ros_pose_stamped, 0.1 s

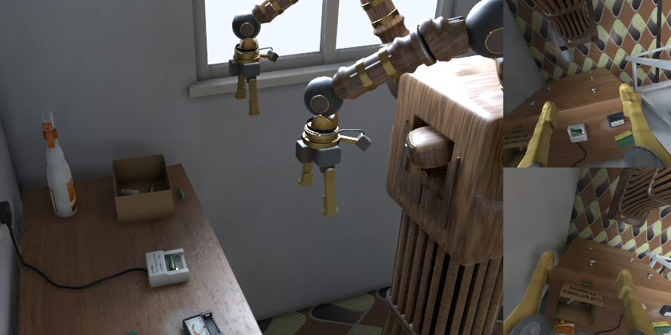R 415 -428 223, 0 0 -100, 0 100 0, 100. L 428 46 222, 0 0 -100, 0 100 0, 100. Camera 850 873 824, -28 -82 -51, -94 33 0
right_pose: {position: {x: 0.4149, y: -0.4280, z: 0.2226}, orientation: {x: 0.000, y: -1.000, z: -0.002, w: 0.001}}
right_gripper: {position: 0.1000}
left_pose: {position: {x: 0.4283, y: 0.0464, z: 0.2221}, orientation: {x: 0.000, y: -1.000, z: -0.002, w: 0.001}}
left_gripper: {position: 0.1000}

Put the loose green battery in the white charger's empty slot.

right_pose: {position: {x: 0.4146, y: -0.4281, z: 0.1986}, orientation: {x: 0.000, y: -1.000, z: -0.001, w: 0.000}}
left_pose: {position: {x: 0.4283, y: 0.0471, z: 0.1972}, orientation: {x: 0.000, y: -1.000, z: -0.001, w: 0.000}}
